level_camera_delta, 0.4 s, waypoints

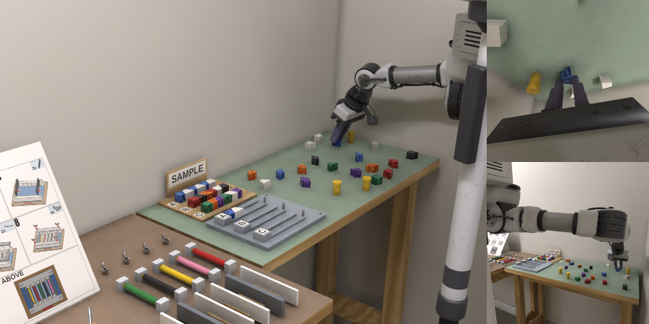R 289 672 1946, -30 91 29, -68 0 -73, 19. Base. Camera 701, 0 36 93, 100 -1 0

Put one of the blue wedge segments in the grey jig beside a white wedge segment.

R488466477498508499494 B500500500
